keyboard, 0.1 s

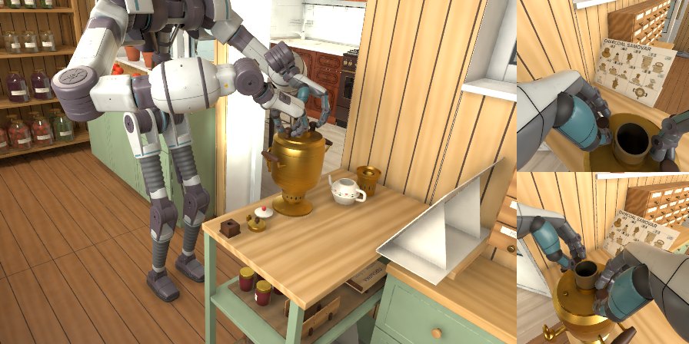R 116 398 1161, 8 87 50, 99 0 -16, 20, tips 22 37 154, 33 78 154, 9 78 155. L 206 398 1245, 3 90 -44, -100 0 -7, 20, tips 21 -37 153, 34 -76 155, 9 -78 155. Base. Camera 708, 2 43 90, 100 -5 0

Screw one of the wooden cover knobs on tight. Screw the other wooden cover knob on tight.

R> a1 e4 x17 thumb 1 13 -4 index -1 -5 -2 middle -1 -7 -3 L> e4 x17 thumb 1 -7 -2 index -1 5 -2 middle 0 7 -2
